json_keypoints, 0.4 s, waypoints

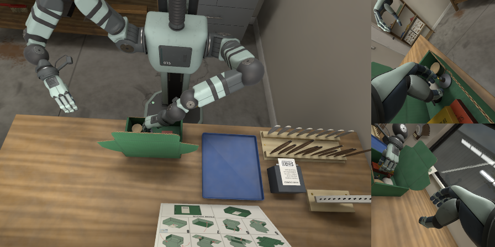R 409 -378 1031, 34 25 -91, 75 51 42, 46, tips 13 10 104, 17 69 105, 4 68 106, -10 69 102. L 426 -80 896, 1 0 -100, -2 100 0, 27, tips 12 -21 104, 17 -63 106, 4 -58 105, -11 -58 102. Base. Camera 759 15 1687, -41 6 -91, -3 100 7
{"right": {"points": [368.1, -408.0, 1139.8, 383.9, -394.2, 1017.2, 433.6, -360.9, 1045.1], "thumb": [12.6, 9.9, 104.5], "index": [17.4, 68.7, 105.2], "middle": [3.6, 68.3, 105.7], "ring": [-10.2, 68.6, 101.7]}, "left": {"points": [424.9, -80.4, 1016.3, 425.3, -56.8, 896.4, 426.1, -103.7, 896.3], "thumb": [12.4, -21.3, 104.1], "index": [17.0, -63.3, 105.7], "middle": [4.2, -58.3, 105.1], "ring": [-10.7, -57.8, 101.8]}, "base": [0.0, 0.0, 0.000]}

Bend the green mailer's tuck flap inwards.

{"right": {"points": [367.6, -406.9, 1140.0, 383.3, -393.5, 1017.2, 432.9, -359.5, 1045.1], "thumb": [12.7, 9.7, 104.5], "index": [18.0, 67.9, 105.8], "middle": [3.6, 68.5, 105.7], "ring": [-10.1, 68.8, 101.7]}, "left": {"points": [425.1, -80.6, 1062.3, 425.3, -58.5, 942.4, 426.1, -102.0, 942.3], "thumb": [12.4, -21.4, 104.1], "index": [18.0, -57.3, 104.7], "middle": [4.0, -56.9, 104.8]}, "base": [0.0, 0.3, 0.000]}
